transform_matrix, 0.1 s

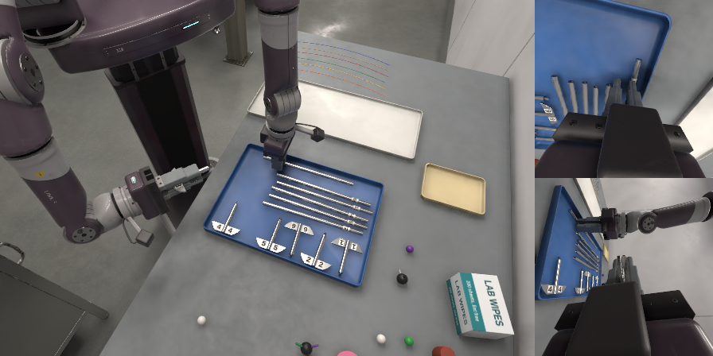R 431 -96 170, 10 99 0, -13 2 99, 9. L 421 130 27, -1 0 -100, -55 84 1, 13. Base. Camera 829 -187 717, -46 32 -83, 57 82 0
right matrix: -0.986 -0.134 0.103 0.431 0.101 0.018 0.995 -0.096 -0.135 0.991 -0.004 0.170; gripper: 0.009
left matrix: -0.837 -0.546 -0.013 0.421 -0.546 0.837 -0.001 0.130 0.011 0.006 -1.000 0.027; gripper: 0.013
base: 0.000 0.000 0.000

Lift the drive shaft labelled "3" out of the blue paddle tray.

right gripper: 0.000
left matrix: -0.837 -0.547 -0.012 0.420 -0.547 0.837 -0.002 0.133 0.012 0.005 -1.000 0.033
